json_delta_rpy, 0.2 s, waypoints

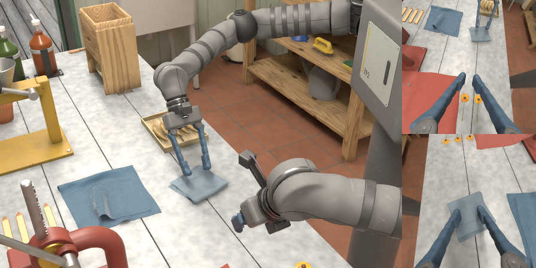R 574 21 915, -20 56 -80, 93 37 3, 42. L 501 349 1021, 21 -58 -79, -94 -34 0, 18. Camera 640 1046 1701, -7 -83 -55, -99 10 -3

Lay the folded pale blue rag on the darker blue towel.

{"right": {"position": {"x": -9.1, "y": 13.4, "z": 1.4}, "rotation": {"roll": 1.4, "pitch": 0.4, "yaw": -13.0}, "grip": 0.28}, "left": {"position": {"x": 0.0, "y": -0.1, "z": 0.0}, "rotation": {"roll": 0.1, "pitch": 0.0, "yaw": 0.0}}}
